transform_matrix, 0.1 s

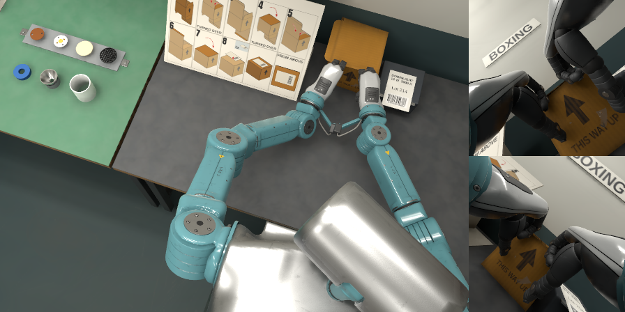R 662 4 921, 68 15 -71, 70 16 70, 34, tips 15 -17 121, 19 30 88, 7 34 84. L 679 69 931, 87 -18 -47, -46 10 -88, 18, tips 11 9 123, 21 -28 87, 11 -20 76. Base. Camera -48 135 2102, 30 10 -95, 32 -95 0
right matrix: -0.225 0.696 0.682 0.662 0.974 0.163 0.155 0.004 -0.003 0.699 -0.715 0.921; gripper: 0.034; thumb: 0.015 -0.017 0.121; index: 0.019 0.030 0.088; middle: 0.007 0.034 0.084
left matrix: -0.201 -0.459 0.865 0.679 -0.980 0.098 -0.176 0.069 -0.005 -0.883 -0.470 0.931; gripper: 0.018; thumb: 0.011 0.009 0.123; index: 0.021 -0.028 0.087; middle: 0.011 -0.020 0.076
base: 0.000 0.000 0.000

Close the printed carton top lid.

right matrix: -0.218 0.699 0.681 0.663 0.976 0.160 0.148 0.000 -0.006 0.697 -0.717 0.919; gripper: 0.037; thumb: 0.016 -0.017 0.121; middle: 0.007 0.039 0.093
left matrix: -0.206 -0.475 0.856 0.690 -0.979 0.099 -0.181 0.071 0.001 -0.875 -0.485 0.921; gripper: 0.016; thumb: 0.011 0.007 0.124; index: 0.021 -0.028 0.088; middle: 0.011 -0.021 0.076
